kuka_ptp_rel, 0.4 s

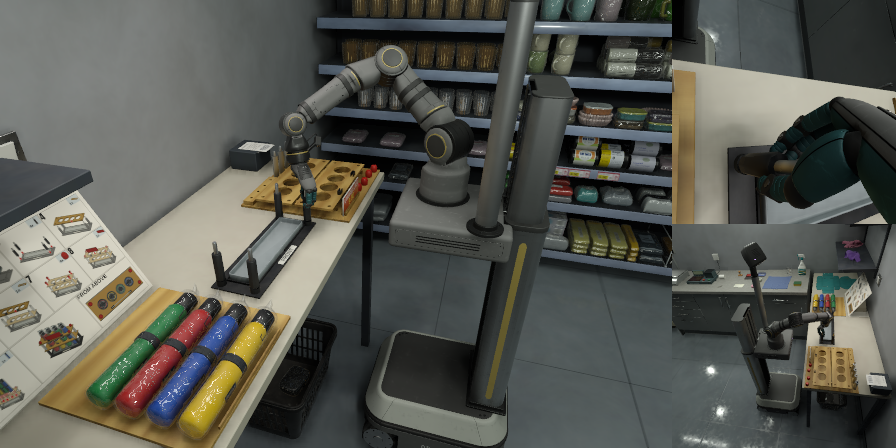R joints 32 46 64 101 -28 63 -95, 425 131 938, 24 -25 -94, -65 68 -34, 18, tips 12 22 104, 17 54 105, 4 52 104. Torso joints 579. Base. Camera -8 1180 1524, 27 -82 -51, -95 -30 -2

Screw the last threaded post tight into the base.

PTP_REL {A1 -2.98, A2 -13.27, A3 -10.00, A4 8.28, A5 9.10, A6 -19.05, A7 40.97}
GRIP(3.1)
